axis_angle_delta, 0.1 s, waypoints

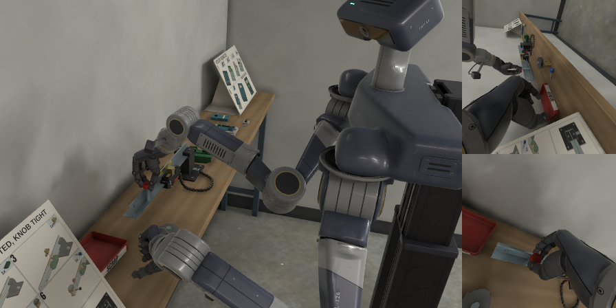R 599 -44 134, -1 0 -100, 97 -26 -1, 15, tips 24 30 124, 24 63 126, 5 58 124, -10 42 56, -22 42 51. L 479 248 114, 71 0 -71, -2 100 -2, 20, tips 15 -22 124, 15 -71 125, 7 -44 74, -10 -40 66, -21 -39 59. Base. Camera 156 867 721, 20 -88 -44, -97 -24 5

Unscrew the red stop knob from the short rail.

right position: 0.1 0.2 0.1; rotation: 0.03 -0.03 1.00 10.2; gripper: 0.1; thumb: -1.3 3.3 -1.5; index: -0.3 -2.0 -0.8; middle: 0.0 -1.1 -0.6; ring: 0.0 0.1 -0.1; little: 0.0 0.0 0.0
left position: 0.0 0.0 0.0; rotation: -0.41 -0.83 0.38 0.4; gripper: 2.0; thumb: 0.0 0.0 0.0; index: 0.0 0.0 0.0; little: -0.1 0.0 0.0
base: 0.0 0.0 0.0
